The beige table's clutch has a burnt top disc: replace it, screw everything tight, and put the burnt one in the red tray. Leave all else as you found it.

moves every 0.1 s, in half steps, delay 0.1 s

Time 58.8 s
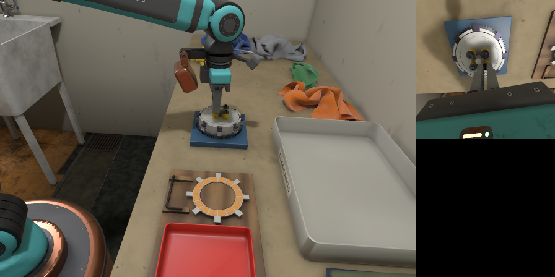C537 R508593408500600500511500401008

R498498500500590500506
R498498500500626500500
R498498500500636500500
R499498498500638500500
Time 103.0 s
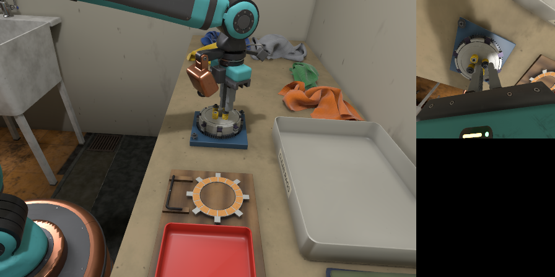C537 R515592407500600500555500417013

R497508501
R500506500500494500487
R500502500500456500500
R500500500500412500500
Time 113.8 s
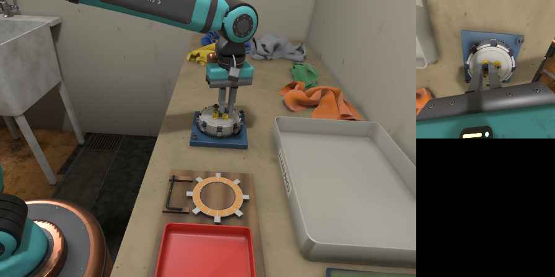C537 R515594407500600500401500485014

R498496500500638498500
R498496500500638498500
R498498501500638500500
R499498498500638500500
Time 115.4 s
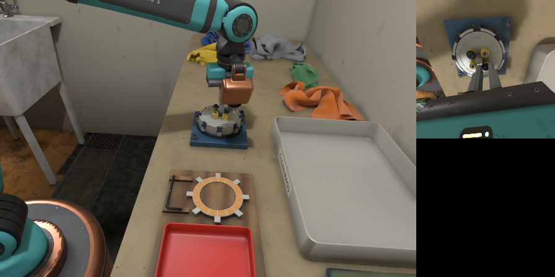C537 R515593407500600500600500504014

R498498500500560500500
R498498500500480500486
R497498499500408500500
R497498499500376500500
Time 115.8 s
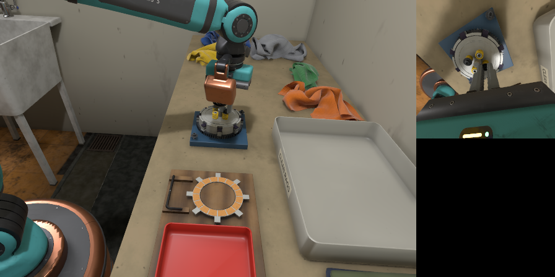C537 R515593408500600500597500477008

R498498498500364500500
R498498500500362500500
R498498500500360500500
R498498499500362500500
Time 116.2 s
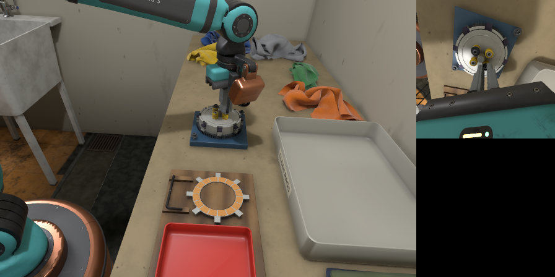C537 R515593408500600500585500552008

R498498499500362500500
R499498498500362500500
R499498498500362500500
R498498501502362499500
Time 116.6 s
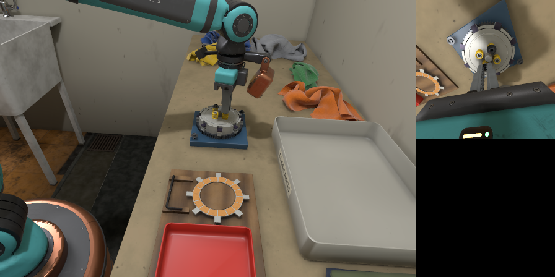C537 R515593408500600500521501598008

R498498500502362500500
R498498500502360500500
R498498499500360500500
R498498499500362500500
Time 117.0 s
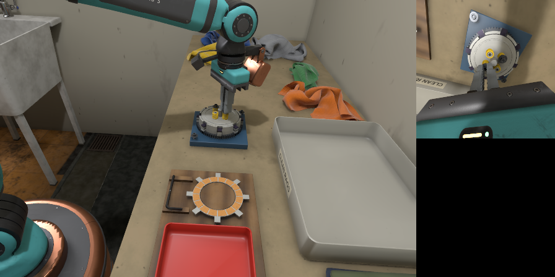C537 R515593408500600500435500576008

R498498499500362500500
R499498498500362500500
R499498498500362500500
R498498500500362500500
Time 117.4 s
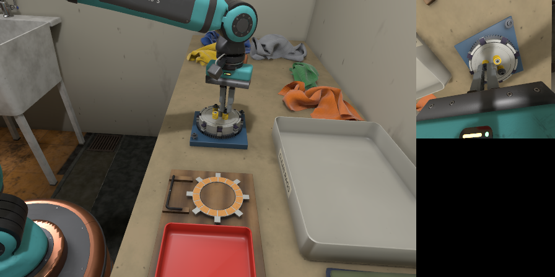C537 R515593407500600500401500515008

R498498500500362500500
R498498500500360500500
R498498499500360500500
R498498499500362500500
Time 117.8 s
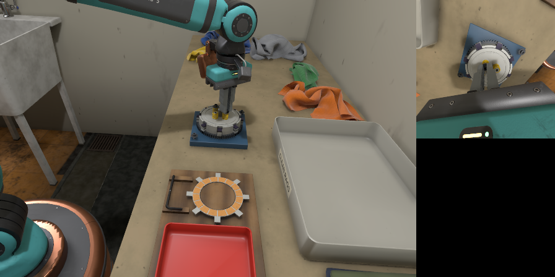C537 R515593408501600500421500438008

R499498499500362500500
R499498498498362501500
R497498499498390501500
R498498500500434500500
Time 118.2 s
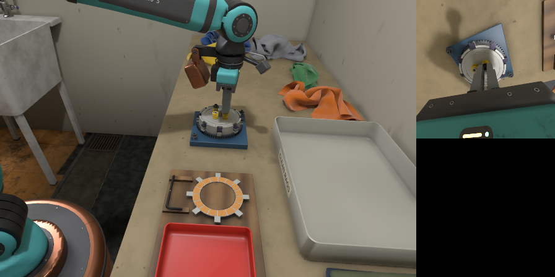C537 R515593408500600500490500400008

R498498500500472500500
hold
hold
hold
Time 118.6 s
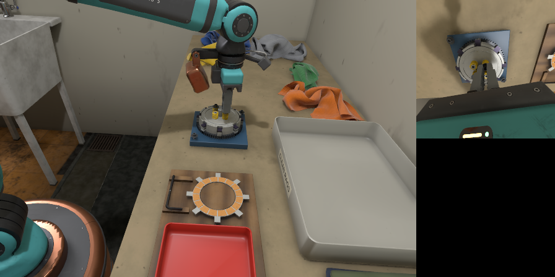C537 R515593408500600500510500401008

R498498500500546500510
R498498500500592500506
R498498500500628500500
R500498498500636500500
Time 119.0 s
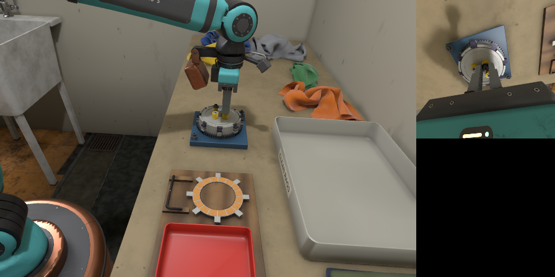C537 R515593408500600500480500402014

R499498498500638500500
R499498498500638500500
R497498500500638500500
R497498500500638500500
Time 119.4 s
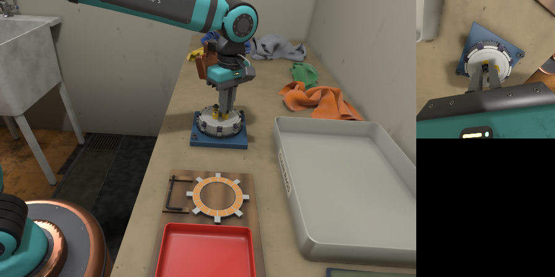C537 R515593407500600500410500456014

R498498499501638498500
R498498499501638498500
R498496500500640498500
R498496500500640500500
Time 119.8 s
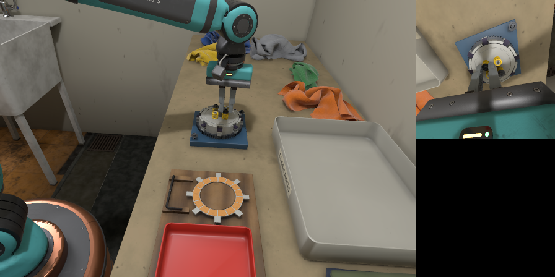C537 R515593407500600500403500525014

R498496501500638500500
R499498498500638500500
R499498499500638500500
R498498499500638500500
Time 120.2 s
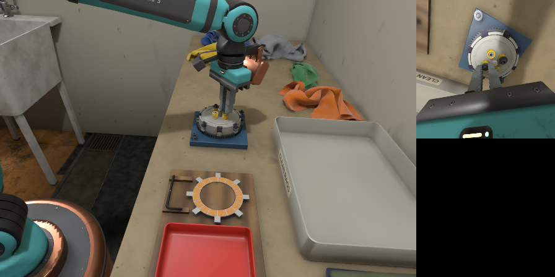C537 R515593407500600500452500588014

R498498499500638500500
R498498500500638500500
R498498500498638500500
R498498500498638500500
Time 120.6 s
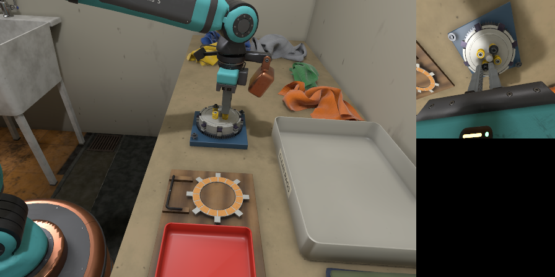C537 R515593407500600500540500592014

R498498501500638500500
R497498500499640498500
R499496499499640499500
R498496499500638500500
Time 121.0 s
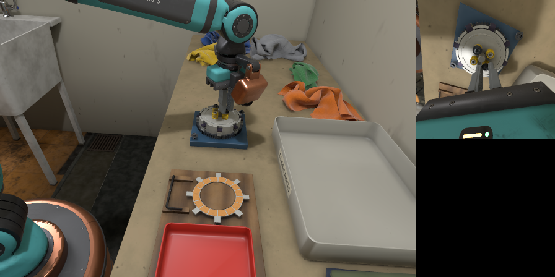C537 R515593407500600500590500543014

R500498500500634500500
R498498500500624500500
R498498500500562500500
R498498500500480500486
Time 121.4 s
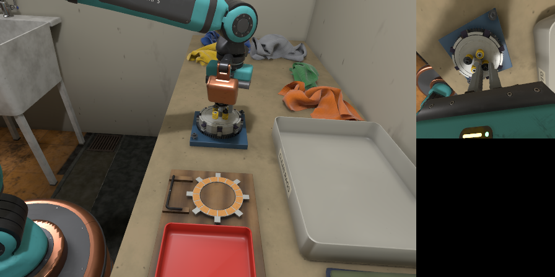C537 R515593407500600500595500469014

R497498499500410500500
R497498499500376500500
R498498498500364500500
R498498500500362500500
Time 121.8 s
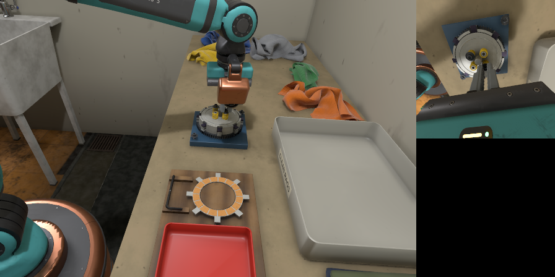C537 R515593408500600500597500524008

R498498500500360500500
R498498499500362500500
R498498499500362500500
R499498498500362500500
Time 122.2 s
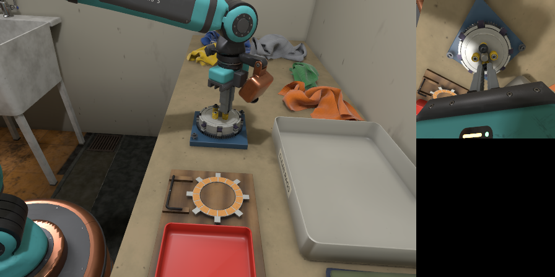C537 R515593408500600500558500582008

R499498498500360500500
R499498498500360500500
R498498500500362500500
R498498500500362500500
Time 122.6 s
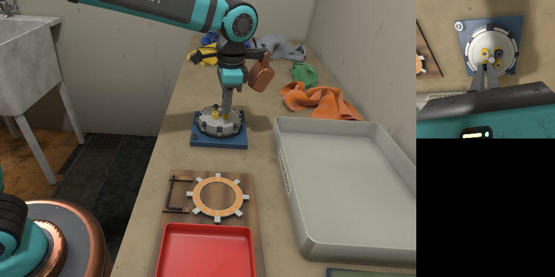C537 R515593408500600500480500598008

R498498499500362500500
R498498499500362500500
R498498499500362500500
R499498498500362500500
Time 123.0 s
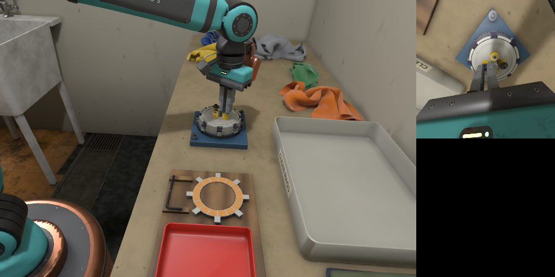C537 R515593407500600500415500553008

R500498500500362500500
R498498501500362500500
R498498500500360500500
R498498500502360500500
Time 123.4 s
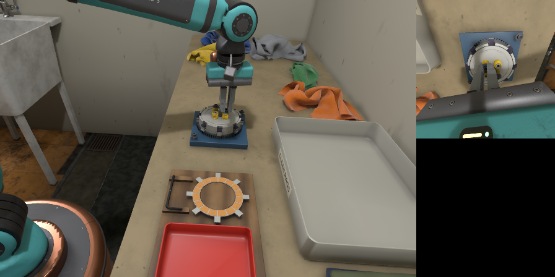C537 R515593407500600500403500475008

R498498499502360501500
R498496499500362500500
R499494499500362500500
R498492501500362500500
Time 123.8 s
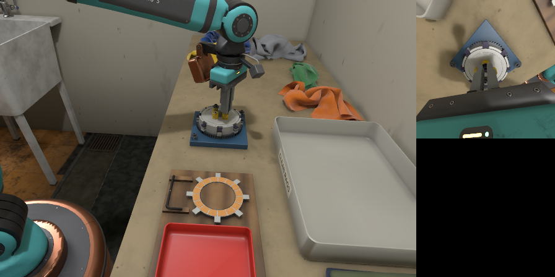C537 R515593407500600500452501412008

R498492501500390500500
R498494500500434500500
hold
hold
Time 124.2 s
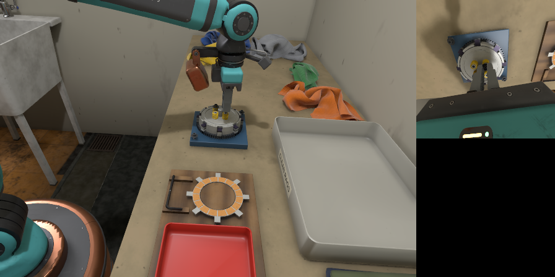C537 R515592408500600501509501400008

hold
R500496498498506500500
R503482494498534500500
R507468489500568500500
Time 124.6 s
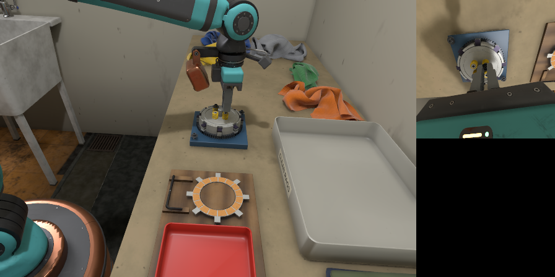C537 R515592407500600500508500400008

R517468479500600500500
R528478468500618500500
R536492459500628500500
R540498455500630500500
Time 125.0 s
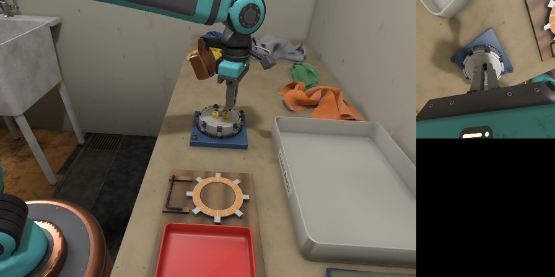C537 R519588403499600500445500417008

R538502456499632498500
R537504458499632499500
R530518463498632499500
R523532471500630500500
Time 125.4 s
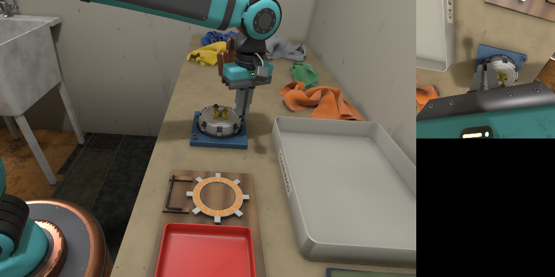C537 R526589396500600500402500480008

R512546482500630498500
R504552492500628498500
R500556498500616498500
R499556498500596500500
